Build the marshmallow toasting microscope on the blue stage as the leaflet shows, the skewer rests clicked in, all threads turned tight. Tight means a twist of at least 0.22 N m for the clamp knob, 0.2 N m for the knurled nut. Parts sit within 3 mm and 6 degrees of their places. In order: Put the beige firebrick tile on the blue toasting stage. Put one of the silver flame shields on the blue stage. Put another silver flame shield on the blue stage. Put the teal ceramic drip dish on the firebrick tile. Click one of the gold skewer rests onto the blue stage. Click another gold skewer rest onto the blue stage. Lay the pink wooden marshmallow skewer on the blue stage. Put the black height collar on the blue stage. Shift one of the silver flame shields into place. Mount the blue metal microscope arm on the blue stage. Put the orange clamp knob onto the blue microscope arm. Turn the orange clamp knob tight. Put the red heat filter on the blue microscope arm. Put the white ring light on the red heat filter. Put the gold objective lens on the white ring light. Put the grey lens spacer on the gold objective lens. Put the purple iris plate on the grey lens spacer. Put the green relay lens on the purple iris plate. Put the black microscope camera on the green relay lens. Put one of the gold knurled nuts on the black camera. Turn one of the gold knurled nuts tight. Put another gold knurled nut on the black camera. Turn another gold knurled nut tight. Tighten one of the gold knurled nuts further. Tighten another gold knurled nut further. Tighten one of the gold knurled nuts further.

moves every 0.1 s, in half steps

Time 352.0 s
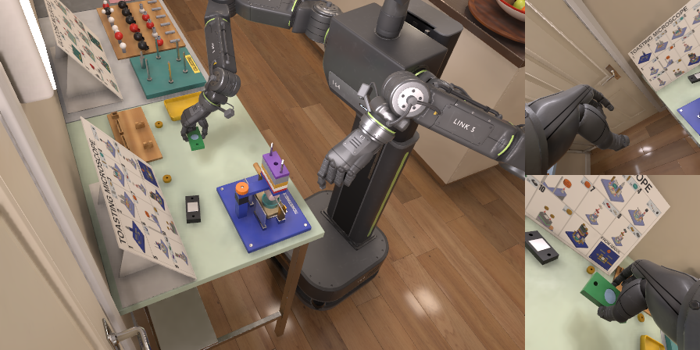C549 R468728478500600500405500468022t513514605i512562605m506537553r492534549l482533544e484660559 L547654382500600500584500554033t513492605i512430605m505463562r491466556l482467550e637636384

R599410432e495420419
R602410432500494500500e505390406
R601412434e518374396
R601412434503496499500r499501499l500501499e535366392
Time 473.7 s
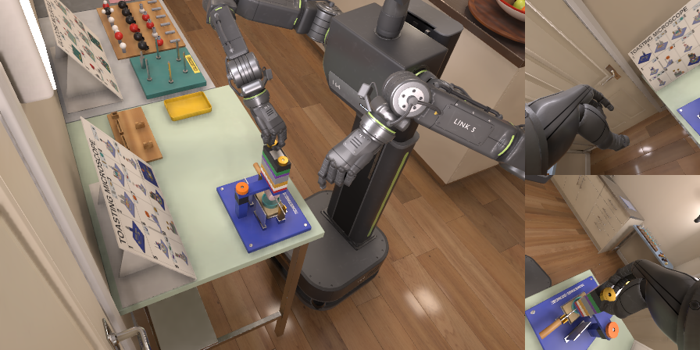C549 R520697446499600502565502424018t513524604i521555606m505555605r492534552l483533547e484644531 L547654382500600500584500554033t513492605i512430605m505463562r491466556l482468550e637636384

R501498503496628500500r500500498l500500498
R502498504497622498500e560374502
R502498504497620498500r500500498l500500498e555402485
R502498504497620498500
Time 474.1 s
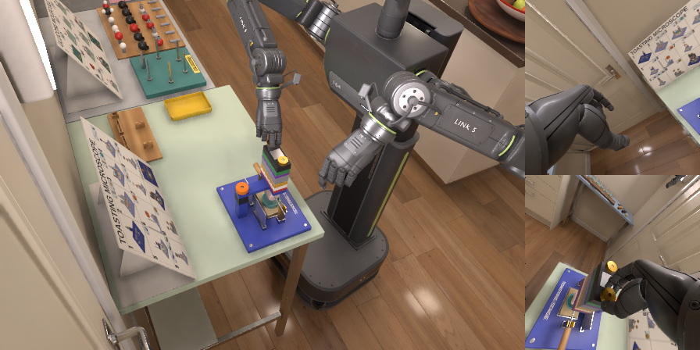C549 R521697447500600502504502400018t512524604i521555606m505556605r492534550l482533545e492625534 L547654381500600500584500554033t513492605i512430605m505463562r491466556l482467550e637636384

R502498501497624501500r500500498l500501498
R500498500496630502500
R500496500496634502500e554460406
R499498502498638503500t503514496r500501499l500501499e567460393
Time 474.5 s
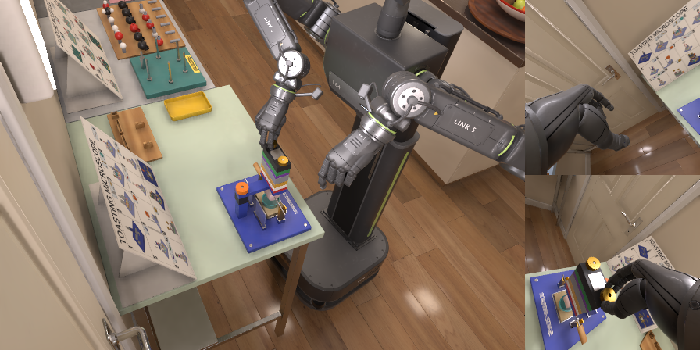C549 R521697447501600501438501421018t512524604i521555605m505555605r492534548l482534544e499618525 L547654382500600500584500554033t513492605i512430605m505463562r491466556l482468550e637636384

R499498502498638503500e582458389
R499498502501634503500e599456392
R501498503501600503500e586464419
R501498503501560503500t502516495r499501499
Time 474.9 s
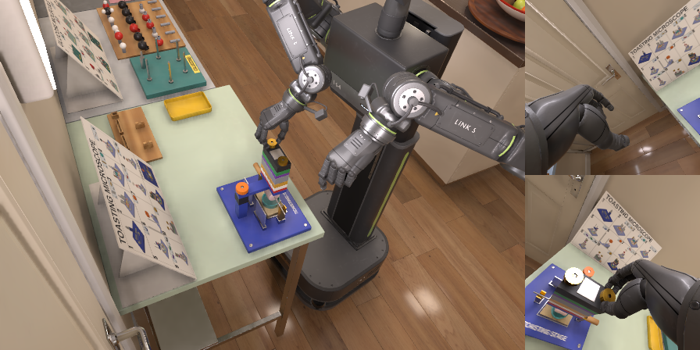C549 R521697446500600500403500475019t512523605i520554605m505554605r492535548l482535543e512611509 L547654381500600500584500554033t513492605i512430605m505463562r491466556l482468550e637636384

hold
hold
hold
hold
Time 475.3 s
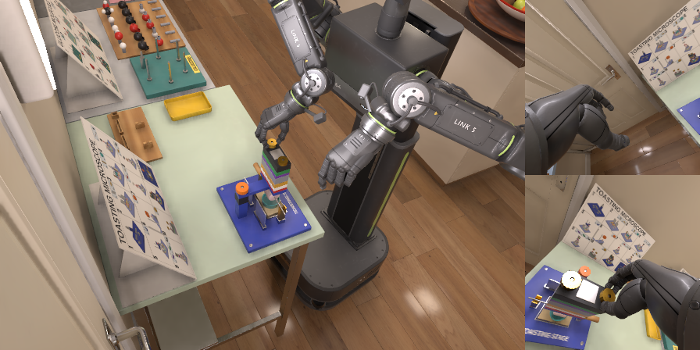C549 R521697446500600500402500482019t512523604i520554605m505554605r491535547l482535543e515610506 L547654382500600500584500554033t513492605i512430605m505463562r491466556l482468550e637636384

Rt503513497i499495499m500496499r500501500
R501498503500494500500t501505499i499498499m500498499
R500498504500458500500t500499500i500501500m500501500r500499500
R501498503501418498500t500499500i500501500r500499500e441518560
R501498503501386498500t500499500i500502500m500502500e414536588
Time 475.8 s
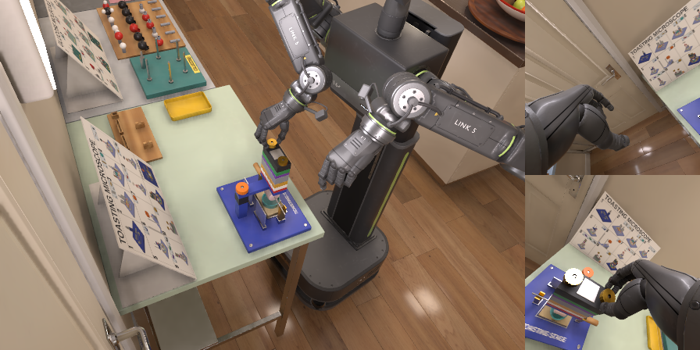C549 R521697446500600500406500465022t512521605i520555605m505556605r491535547l482535543e512610510 L547654381500600500584500554033t513492605i512430605m505463562r491466556l482467550e637636384

R501500506500370500500t500498500i500503500m500502500
R501500506500364500500t499497500i500504500m500504500
R501500506500362500500m500503500e431548598
R502498504498366499500t500498500i500503500r500500501l500500501
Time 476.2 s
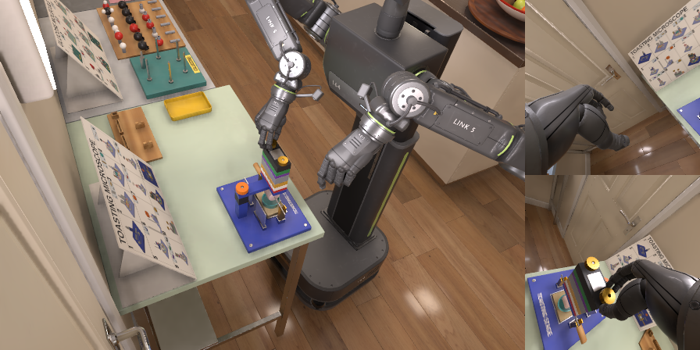C549 R521697447500600502452502412028t512518605i520559605m505559605r491535547l482535543e499617525 L547654382500600500584500554033t513492605i512430605m505463562r491466556l482468550e637636384

R501498503498372499500t501500500m500501500r500499505l500500503
R499496502497376498500r500499504l500499503e446574551
R498496499497376498500m500501500l501498504
R498496499495374497500r500500502l501499503
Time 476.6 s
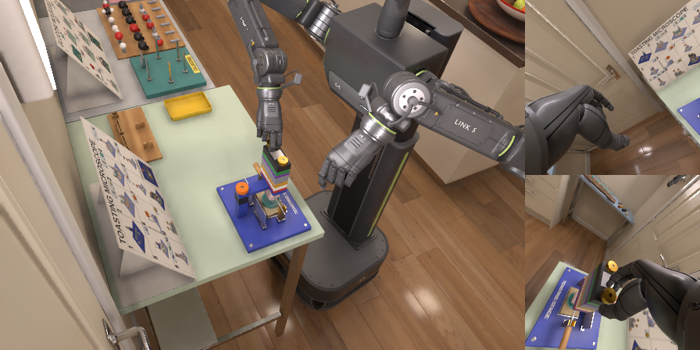C549 R521697447498600502519503402030t513518605i520561605m505560605r491534551l482534546e491627534 L547654382500600500584500554033t513492605i512430605m505463562r491466556l482467550e637636384

R499498502498368496500
R501498503499364494500r500500502e462622459
R503498502499360494500r500500502l500500501
R506496502497382493500e494568430
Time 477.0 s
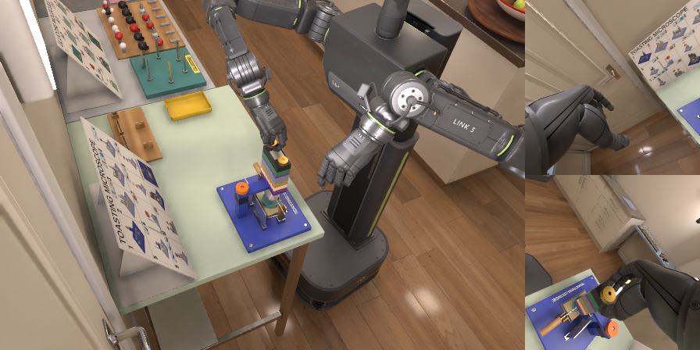C549 R520697447497600501579503439030t513518605i520561605m505561605r491534554l482534549e484646530 L547654382500600500584500554033t513492605i512430605m505463562r491466556l482468550e637636384

R506496502497422493500r500500502
R505496503499460494500l500500501
R502498504
hold
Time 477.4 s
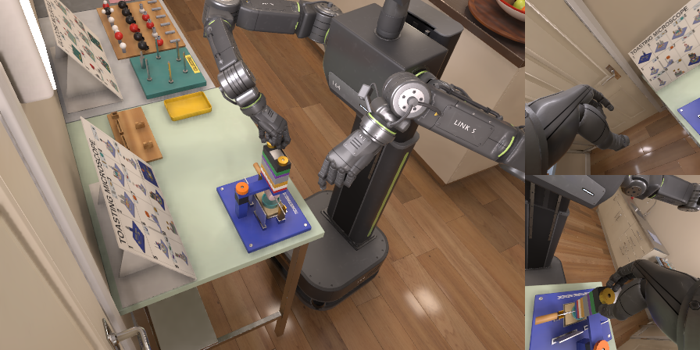C549 R521697446500600500595500468030t513518605i520561605m505561605r491534556l482533550e484651524 L547654381500600500584500554033t513492605i512430605m505463562r491466556l482468550e637636384

Rl500499500
hold
Rt500506500i500495500m500495500
hold
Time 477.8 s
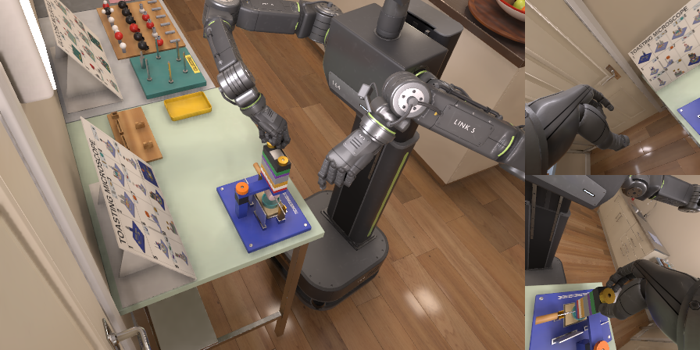C549 R521697446500600500595500469025t513521605i520558605m505558605r491534556l482533550e484651524 L547654381500600500584500554033t513492605i512430605m505463562r491466556l482468550e637636384

R501500503500502500500t500506500i500495500m500495500
Rt500501500i500494500m500495500
Rt500502499i499498500m500499500
R501500503500502500500t500508498i499497499m500498499r500500499
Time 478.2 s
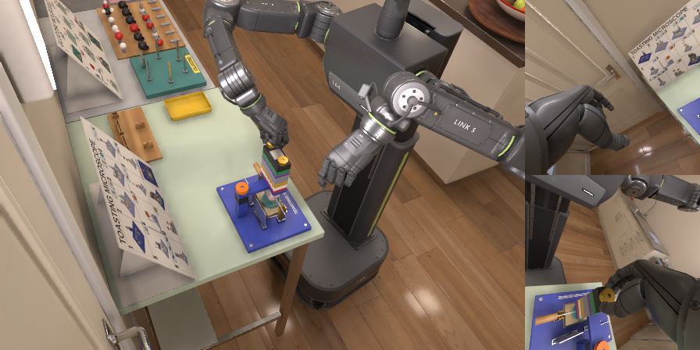C549 R521697446500600500595500468021t513522605i520555606m505555606r491534556l482533550e484651524 L547654382500600500584500554033t513492605i512430605m505463562r491466556l482467550e637636384

R500500504500524500500t501514496i499495498m500496498r500500497l501501498
R500500504499564502500t502518495i499493498m500494497e498470544
R501498503501602503500t502516495i499493498l501501498
R501498503499624502500i498492498m499493498r500500498l501500498
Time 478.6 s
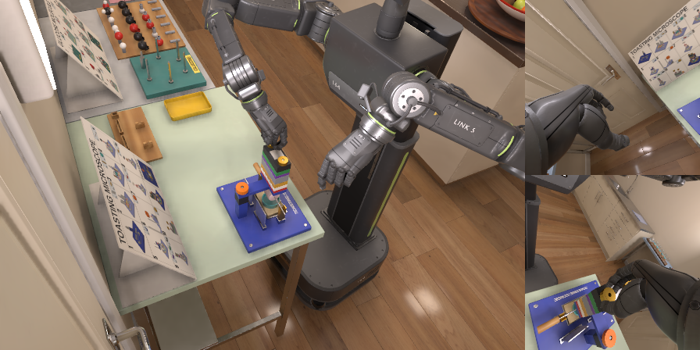C549 R520697446498600501578502437019t512524604i521555605m506556605r492534553l482534548e484647529 L547654382500600500584500554033t513492605i512430605m505463562r491466556l482468550e637636384

R501498503498630499500m499493498r500500498e530394550
R501498503497628498500r500500498l500500498
R502498504497622498500e563368502
R502498504497620498500r500500498l500500498e555400485
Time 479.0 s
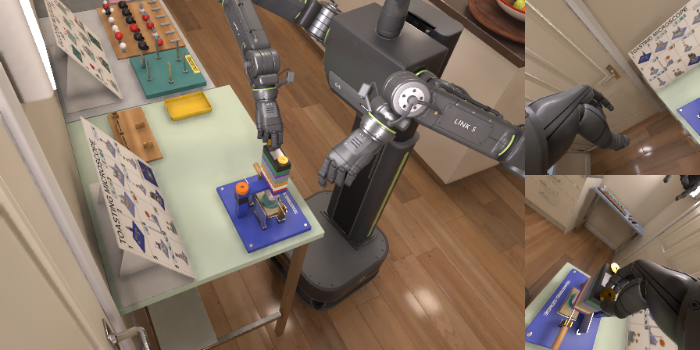C549 R521697447499600502520502402018t513524604i520556606m505555605r492534551l482534545e490629535 L547654382500600500584500554033t513492605i512430605m505463562r491466556l482468550e637636384

R502498504498620499500
R502498501497624501500
R500498500496630502500t501514496r500501498l500501499
R500498500496636502500e554462406
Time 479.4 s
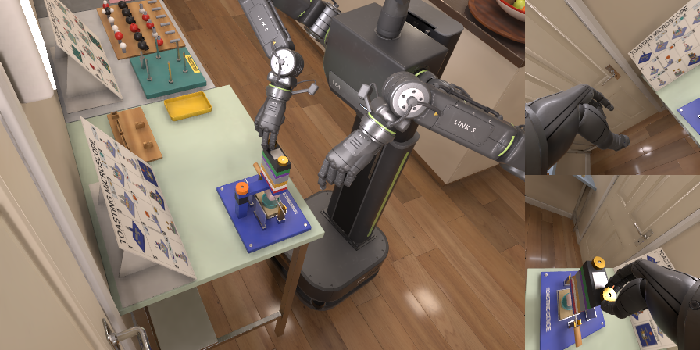C549 R521697447501600502454502411018t513524604i520556606m505555605r492534548l482534544e497619528 L547654382500600500584500554033t513492605i512430605m505463562r491466556l482467550e637636384

R499498502496638502500e568460396
R499498502498638503500e583460391
R499498502500634504500e592462395
R501498503501600503500
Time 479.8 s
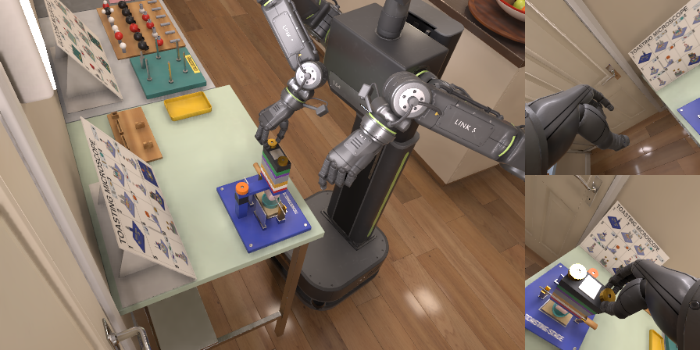C549 R521697446500600500406500465019t512523605i520554605m505554605r492534548l482534544e508613512 L547654381500600500584500554033t513492605i512430605m505463562r491466556l482467550e637636384

R501498503501560503500
hold
R500498504
hold
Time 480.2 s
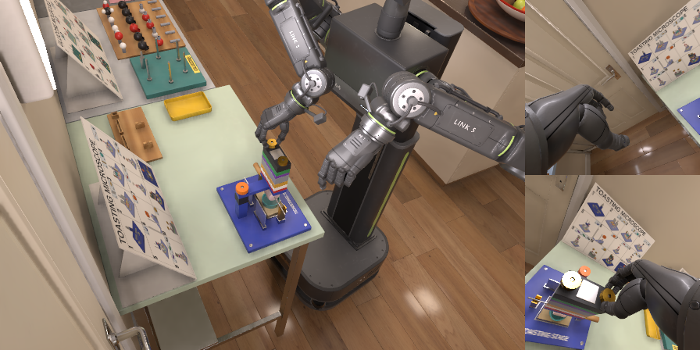C549 R521697446500600500402500482019t512523605i520554605m505554605r492534548l482534544e514611506 L547654382500600500584500554033t513492605i512430605m505463562r491466556l482467550e637636384

hold
Rt502513496i499495498m500496498r500501499l500501499
R500498504500492500500t501505499i500498499m500498499l500500499
R500498504500458500500t500499500i500501500m500501500r500499500l500500501e479498529
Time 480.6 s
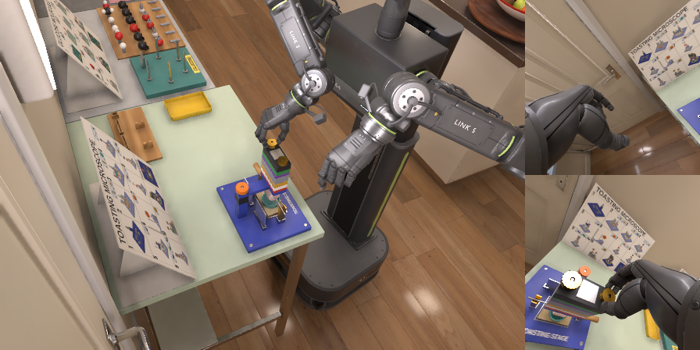C549 R521697446499600500402499480020t512522605i520555605m505555605r492535547l482535543e514611506 L547654381500600500584500554033t513492605i512430605m505463562r491466556l482467550e637636384

R500498504501416498500t500499500i500501500m500501500r500499501l500499501
R500498504501384498500t500499500i500502500m500502500e419534588
R501500506501370498500t499499500i500503500m500503500
R500500504498364499500t499496500i500505500m500504500
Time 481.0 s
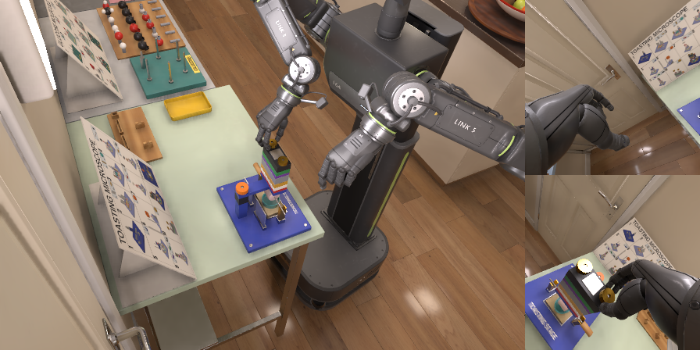C549 R520697446500600502430501429025t512520605i520558605m505557605r492534548l481534544e504614517 L547654382500600500584500554033t513492605i512430605m505463562r491466556l482468550e637636384

R501500503498362499500t500497500r500500502l500500501e432550601
R502498504498364499500m500502500r500501504l501499504
R502498504497368498500t501500500r500500504l501499504
R502496501497372498500
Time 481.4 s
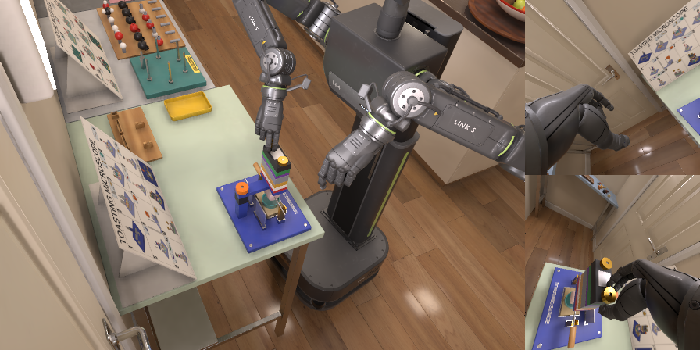C549 R521697447499600503496503400030t512518605i520561605m505560605r492534552l482533547e495621531 L547654382500600500584500554033t513492605i512430605m505463562r491466556l482467550e637636384

R498496499495374497500r500500502l500500502
R497496498495372497500r500500502
R497498501496368495500
R501498503498364496500r500500502l500500501
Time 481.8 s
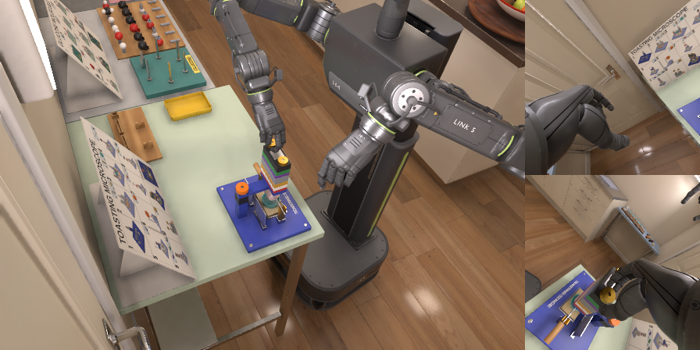C549 R520697447498600502560503420030t513518605i520561605m505560605r492534554l482533549e486638534 L547654382500600500584500554033t513492605i512430605m505463562r491466556l482468550e637636384

R503496502499360494500e483596430
R506496502497384493500
R506496502497426493500
hold
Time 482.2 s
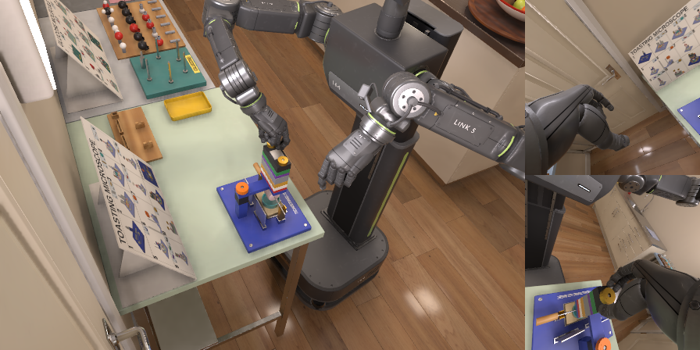C549 R521697446499600500594501466030t513518605i520561605m505560605r492534555l482533550e484651525 L547654381500600500584500554033t513492605i512430605m505463562r491466556l482468550e637636384

hold
hold
R501498503500498500500
hold
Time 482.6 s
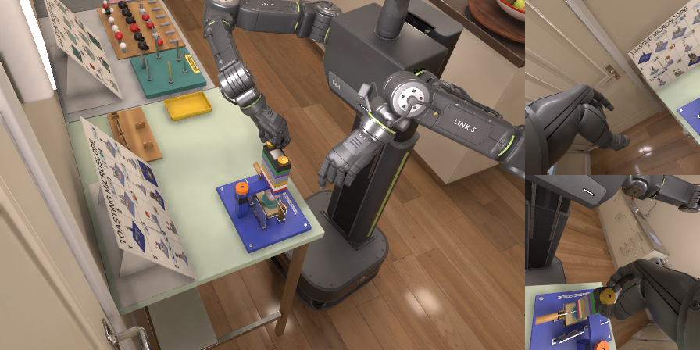C549 R521697447500600500595500469030t513518605i520561605m505560605r492534555l482533550e484651524 L547654382500600500584500554033t513492605i512430605m505463562r491466556l482467550e637636384

hold
R501500503
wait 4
R501500503t500504500i500497500m501497500
R501500503500502500500t500506500i500495500m501496500
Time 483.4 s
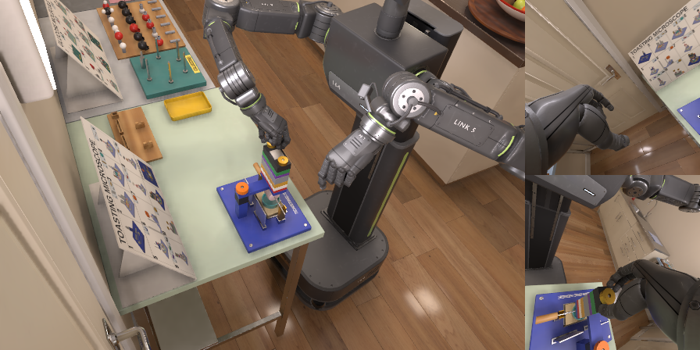C549 R521697446500600500595500469029t513519605i520560605m505560605r492534555l482533550e484651524 L547654381500600500584500554033t513492605i512430605m505463562r491466556l482468550e637636384

Rt500506500m500496500
Rt500505500i500495500m500495500
R502500504500502500500t500500499i500495500m500495500
R502500504500510500500t500504499i500499500m500499500
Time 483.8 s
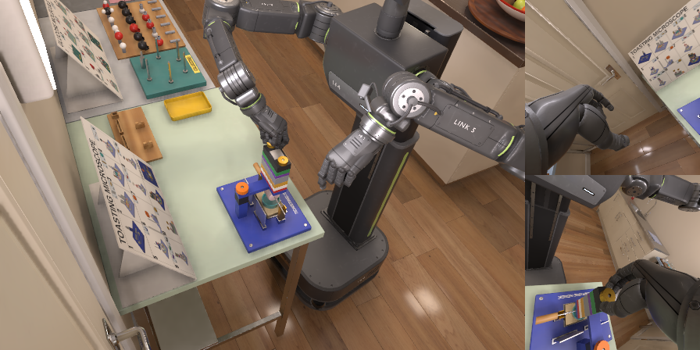C549 R521697446500600500595500468021t513522605i520555606m505555606r492534555l482533550e484651524 L547654382500600500584500554033t513492605i512430605m505463562r491466556l482468550e637636384

R501500503502544501500t501511497i499497499m500498498r500500499l500500499e498480529
R500500504502584501500t502517495i499495498m500496497r500500497l501500498
R500500504500614500500t502517495i499494498m499494497e507432568
R502498504498628499500i499493498l501500498
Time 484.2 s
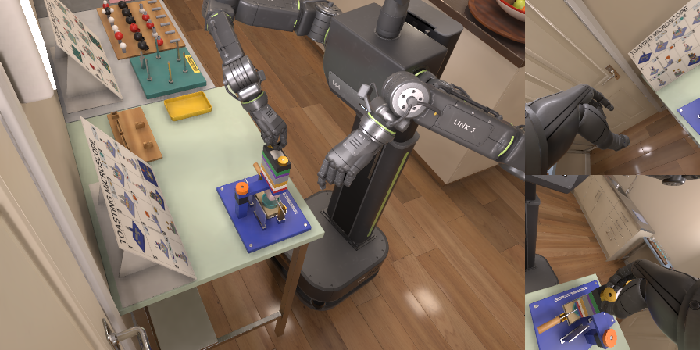C549 R520697447499600502578502437019t512524604i520556605m505556604r492534553l482533548e484646530 L547654382500600500584500554033t513492605i512430605m505463562r491466556l482467550e637636384

R502498504496628500500r500500498l500500498
R502498501496624500500t502514496m500493498r500500498
R502498504498622499500r500500498l500500498e555388492
R502498504498622499500
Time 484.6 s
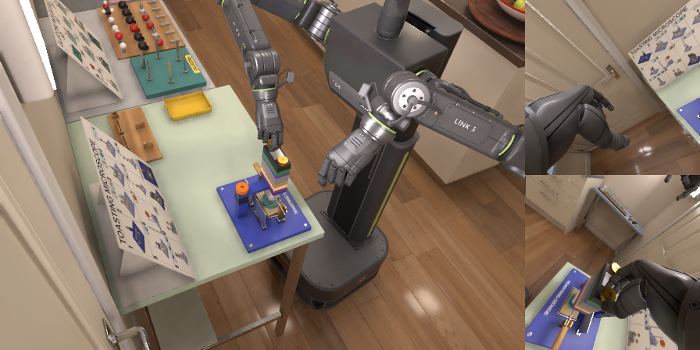C549 R521697447499600502520502402019t512524604i520556605m505555605r492534551l482533546e491628534 L547654382500600500584500554033t513492605i512430605m505463562r491466556l482467550e637636384

R501498503498626499500r500500498l500501498
R502498501496632502500
R499498502496636502500r500500498
R500498500496638502500e565458397
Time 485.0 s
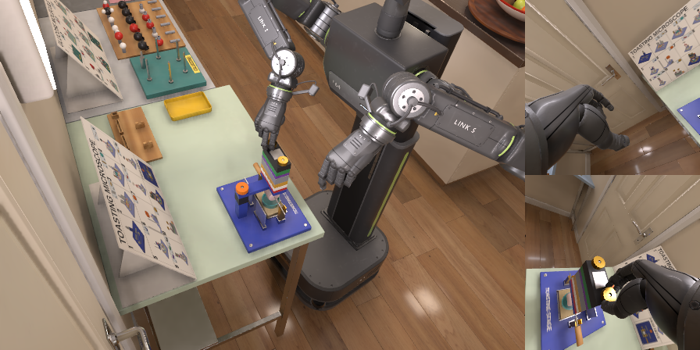C549 R521697447501600502452502412019t512525604i520556605m505556605r492534549l482534544e497619526 L547654381500600500584500554033t513492605i512430605m505463562r491466556l482468550e637636384

R499498502498638503500e578456391
R501498503500638504500i498492498r499501499l500501499e604448388
R501498503500616504500e604452407
R501498503501576503500
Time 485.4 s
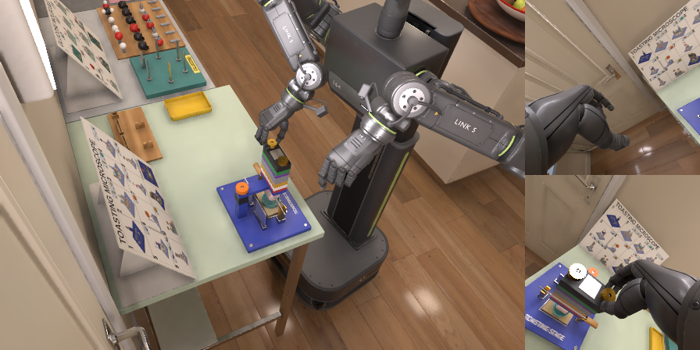C549 R521697446501600500406501466019t513524604i520555605m505555605r491535548l482535543e511611510 L547654381500600500584500554033t513492605i512430605m505463562r491466556l482467550e637636384

hold
Rt502516496i499493498m500495498r500501499
hold
hold
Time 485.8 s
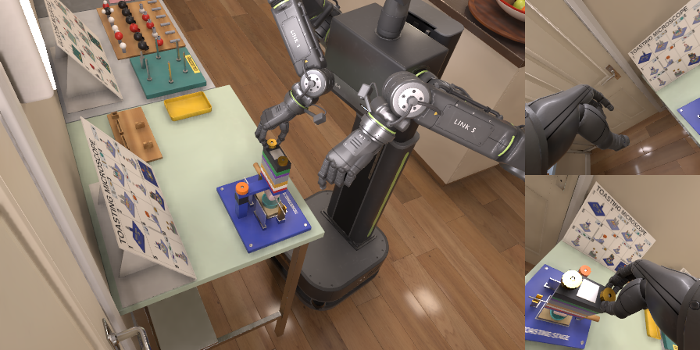C549 R521697446500600500402500482019t512523605i520555605m505555605r491536547l482535543e516610506 L547654382500600500584500554033t513492605i512430605m505463562r491466556l482468550e637636384

hold
Rt501508498i500497499m500497499
R500498504500494500500t500499500i500499500m500499500
R500498504500458500500t500499500i500501500m500501500
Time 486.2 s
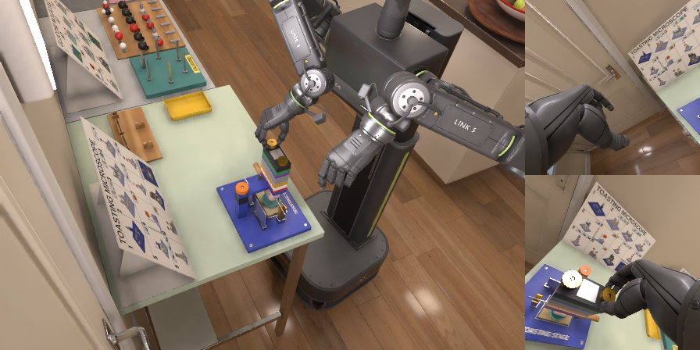C549 R521697446500600500402500481021t512522605i520556605m505555605r491536547l482535543e516610506 L547654381500600500584500554033t513492605i512430605m505463562r491466556l482467550e637636384

R501500503500416500500t500499500i500502500m500502500e441518560
R501500503500384500500t500499500i500503500m500503500
R500500504498370499500t500498500i500503500m500503500
R501498506498364499500t500496500i500503500m500503500
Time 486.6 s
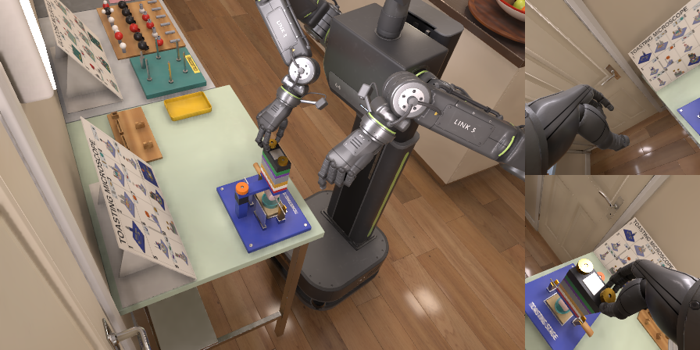C549 R521697446500600501430501429026t513520605i520559605m505558605r491536547l482535543e506613517 L547654382500600500584500554033t513492605i512430605m505463562r491466556l482467550e637636384

R501498506498364499500m500501500e431544598
R502498504498368499500m500501500r500500501l500500501
R501498503498372499500r500500503l500500502
R500498500496376500500l500500502e434596553
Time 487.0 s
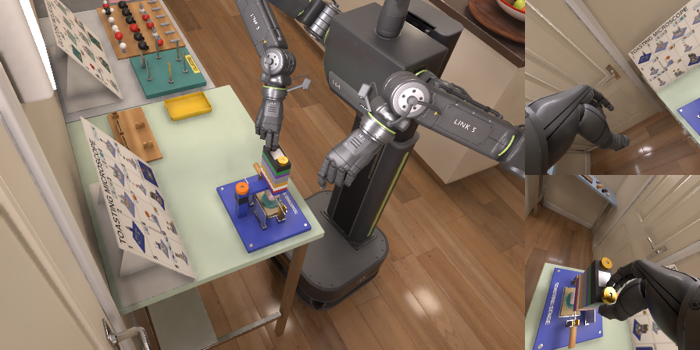C549 R521697447500600503494503400031t513517605i520560605m505560605r491536549l482535544e497619531 L547654382500600500584500554033t513492605i512430605m505463562r491466556l482468550e637636384

R498498499495376497500e422636538
R497498501495374497500t500501500r500500502l500500501
R496498502498368496500l501498503
R500498504498364496500m500501500r500498503l500499503
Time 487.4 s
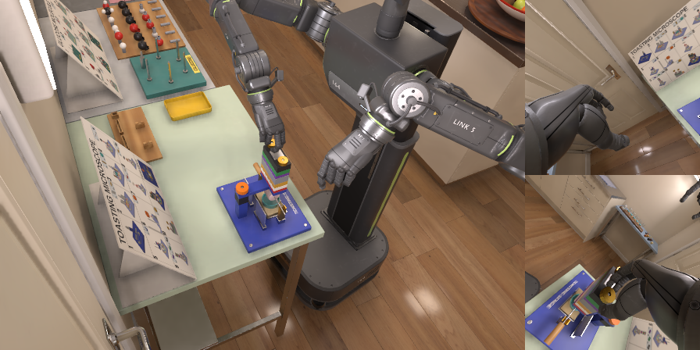C549 R520697447498600502558503419030t513518605i520560605m505560605r492535551l482534547e486639534 L546654382500600500584500554033t513492605i512430605m505463562r491466556l482468550e637636384

R505498503499360494500r500498503e486586432
R505498503499382494500l500500501
R506496502499422494500r500500502
R503496502499460494500
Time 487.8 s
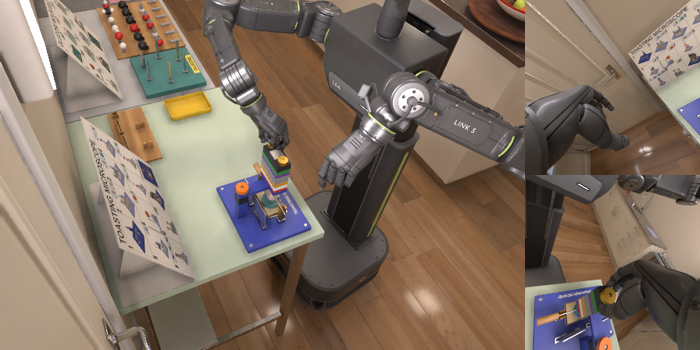C549 R520697446499600500594501465030t513518605i520560605m505561605r492534554l482534548e484650525 L547654381500600500584500554033t513492605i512430605m505463562r491466556l482468550e637636384

R502498504l500500501
Rr500500501
hold
hold
Rt500507499i500495500m500496500l501499501
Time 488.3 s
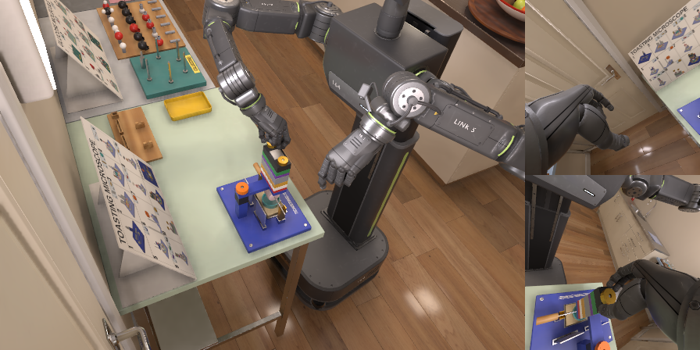C549 R521697447500600500595500469030t513518605i520560605m505561605r492534555l481534549e484651524 L547654382500600500584500554033t513492605i512430605m505463562r491466556l482467550e637636384

R502500501500502500500
Ri500495500m500496500
R501498503499502502500t500499500i500495500m500496500
R501498503499502502500i500499500m501496500
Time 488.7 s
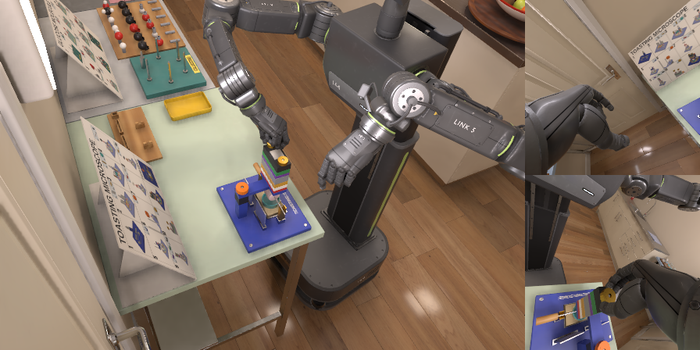C549 R521697446500600500595500468022t513522605i520555606m505556605r492534555l482533550e484651524 L547654382500600500584500554033t513492605i512430605m505463562r491466556l482468550e637636384

R501498503499510502500m501498500
R501500503500544500500t500506499i499496499m500498499e499478528
R499500502500584500500t501512497i499494498m499496498r500500498l500500498
R500498504500614500500t501512497i499493498
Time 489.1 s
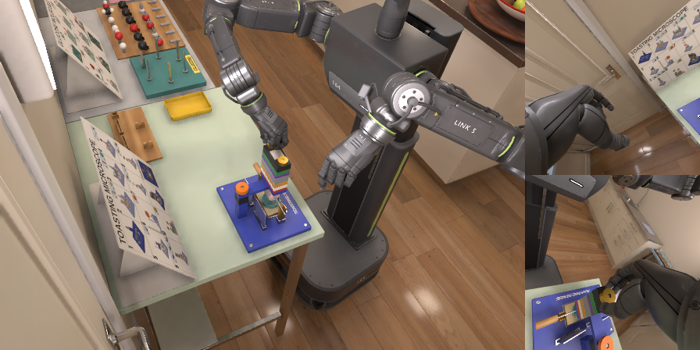C549 R521697446499600501587501451020t512522604i520555605m505555605r492534555l482533550e484648527 L547654381500600500584500554033t513492605i512430605m505463562r491466556l482467550e637636384

R501498503497628501500r500500497l501500498e522402559
R501498503497628501500t501511497i499492498m500495498l501500498
R501496503496624500500t501513497i498491498m500494498r500500498
R502498504497620498500r500500498l500500498e560384491
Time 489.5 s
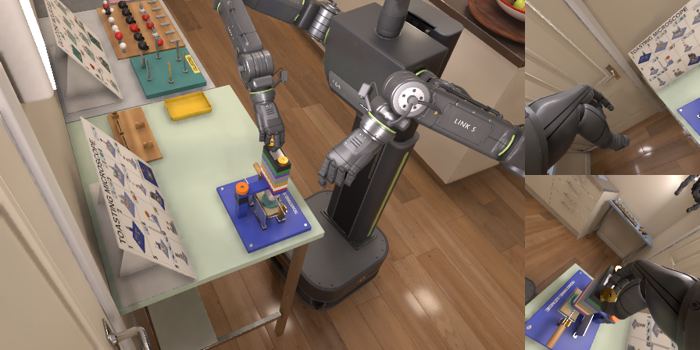C549 R521697446498600501535502406019t512523604i521554605m505555605r492534552l483533547e489631534 L547654382500600500584500554033t513492605i512430605m505463562r491466556l482468550e637636384

R502498504497620498500r500500498l500500498
R501498503497622498500r500500498
R499498502497628501500t503513496r500500498l500501498
R499498502496634502500
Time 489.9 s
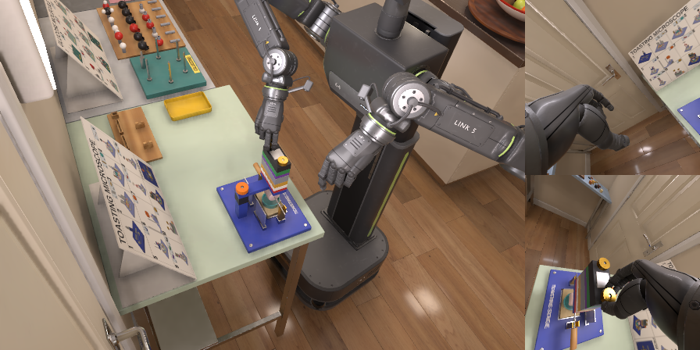C549 R521697446501600502471502404019t512523604i520555606m505555605r492533550l482533545e496619529 L547654381500600500584500554033t513492605i512430605m505463562r491466556l482468550e637636384

R499498502498636503500e558464400
R501498503498638503500i499491497r500501499l500501499e578460391
R501498503498638503500e593458390
R502498504500618504500e585468407
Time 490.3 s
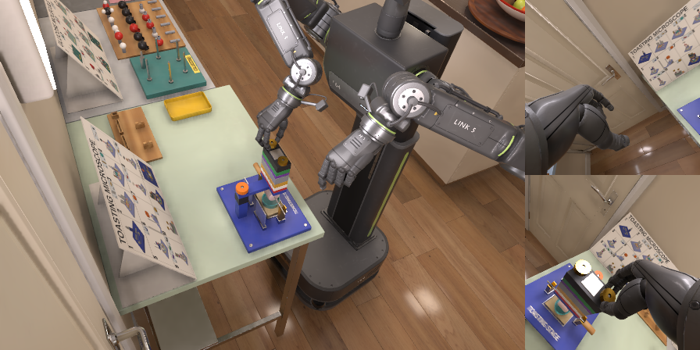C549 R521697446501600500414501450019t512522604i520554605m505554605r492534548l482535543e507613514 L547654381500600500584500554033t513492605i512430605m505463562r491466556l482467550e637636384

R502496504501580503500
Rt502515496i498493498r500501499
hold
Rt502510498i499495499m501497499
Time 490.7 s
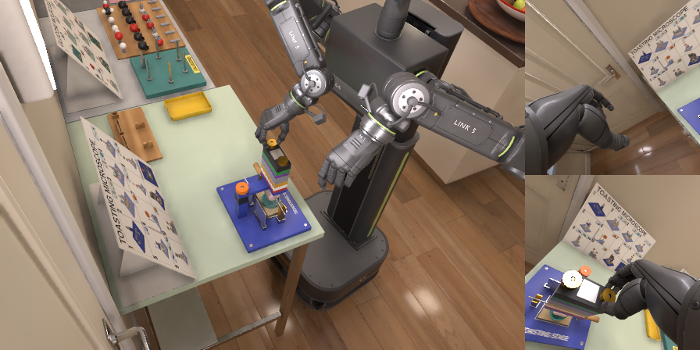C549 R521697446500600500402500482019t512523604i520554605m505554605r492535548l482535543e514611506 L547654381500600500584500554033t513492605i512430605m505463562r491466556l482467550e637636384

Ri499494498r499501499
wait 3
R502496501
hold
hold
Rt501508498i499495499m500497499
